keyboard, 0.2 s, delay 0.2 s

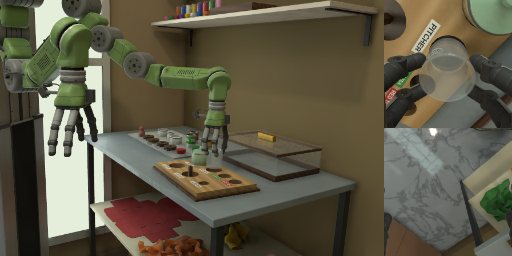R -280 220 879, 0 100 0, 16 0 99, 126, tips 18 -74 147, 18 74 147, -18 74 147, -18 -74 147. L 94 333 1286, 0 100 0, 46 0 89, 42, tips 19 28 146, 18 -30 146, -18 -29 146, -18 28 146. Base. Camera 429, 1 19 98, 100 -3 0

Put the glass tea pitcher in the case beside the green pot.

L> f5 s1 x15 index 1 0 1 middle 1 0 0 ring 1 0 -1
